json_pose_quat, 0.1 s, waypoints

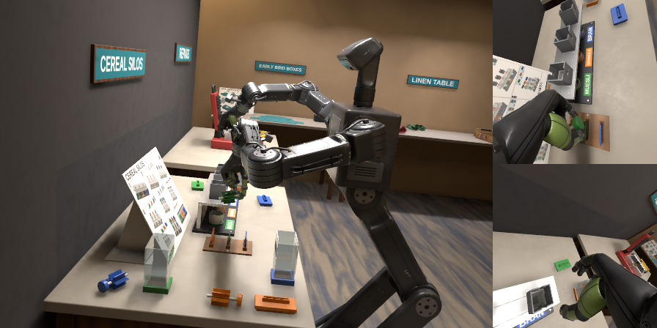R 470 -399 292, -1 -1 -100, 70 -71 0, 68, tips 15 5 124, 23 88 125, 6 88 125, -10 41 66, -22 39 60. L 389 22 175, -24 29 -93, -56 74 37, 13, tips 15 -27 124, 15 -65 125, 6 -45 63, -10 -42 56, -22 -41 51. Base. Camera 369 1462 605, 1 -97 -22, -99 -3 10
{"right": {"position": [0.470, -0.399, 0.292], "rotation": [0.000, 0.926, 0.378, -0.006], "gripper": 0.068, "thumb": [0.015, 0.005, 0.124], "index": [0.023, 0.088, 0.125], "middle": [0.006, 0.088, 0.125], "ring": [-0.010, 0.041, 0.066], "little": [-0.022, 0.039, 0.060]}, "left": {"position": [0.389, 0.022, 0.175], "rotation": [0.066, 0.316, -0.930, -0.179], "gripper": 0.013, "thumb": [0.015, -0.027, 0.124], "index": [0.015, -0.065, 0.125], "middle": [0.006, -0.045, 0.063], "ring": [-0.010, -0.042, 0.056], "little": [-0.022, -0.041, 0.051]}, "base": [0.000, 0.000, 0.000]}

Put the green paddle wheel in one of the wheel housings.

{"right": {"position": [0.470, -0.399, 0.293], "thumb": [0.016, 0.005, 0.124], "middle": [0.006, 0.087, 0.125], "ring": [-0.010, 0.041, 0.065], "little": [-0.021, 0.039, 0.059]}, "left": {"position": [0.420, -0.077, 0.216], "rotation": [0.016, 0.074, -0.980, -0.183], "gripper": 0.000, "thumb": [0.017, -0.049, 0.117], "index": [0.018, -0.044, 0.118], "ring": [-0.010, -0.043, 0.056], "little": [-0.021, -0.041, 0.051]}}
